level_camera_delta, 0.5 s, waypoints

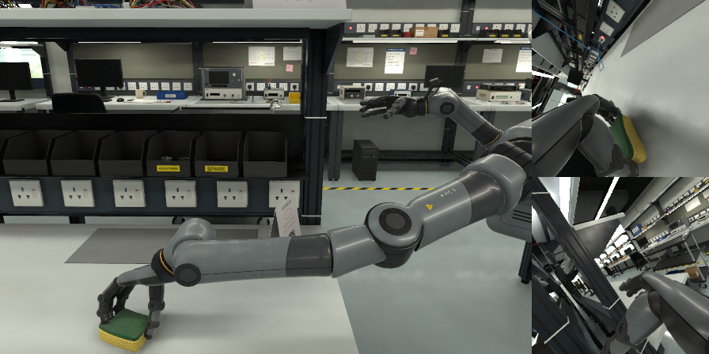R 358 183 1287, -89 29 -36, -41 -14 90, 96, tips 17 -13 122, 29 106 124, 6 107 125, -18 107 121. L -262 503 642, -25 92 -30, 89 10 -45, 72, tips 16 -1 123, 27 -89 125, 6 -90 125, -16 -83 121. Camera 526, 0 30 95, 100 0 0

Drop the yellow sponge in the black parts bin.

R500500500 L520502491500500500485t501494501i500503500m500503500r500501500
